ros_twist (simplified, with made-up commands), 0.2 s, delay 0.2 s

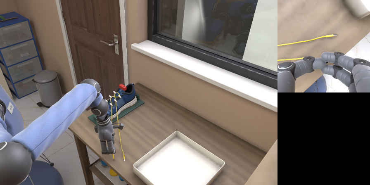R 570 -481 46, 9 -7 -99, -46 -89 3, 0, tips 0 -7 159, 15 4 159, -15 5 161. Base. Camera 374 -1256 961, 33 74 -59, 91 -42 -2

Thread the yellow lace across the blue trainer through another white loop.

twist: {linear: {x: -0.008, y: 0.038, z: -0.052}, angular: {x: 0.11, y: 0.13, z: 0.00}}
gripper: {position: 0.000}
thumb: {thumb_x: 0.000, thumb_y: 0.000, thumb_z: 0.000}
index: {index_x: 0.000, index_y: 0.000, index_z: 0.000}
middle: {middle_x: 0.000, middle_y: 0.000, middle_z: 0.000}
cmd_vel: {linear: {x: 0.000, y: 0.000}, angular: {z: 0.00}}
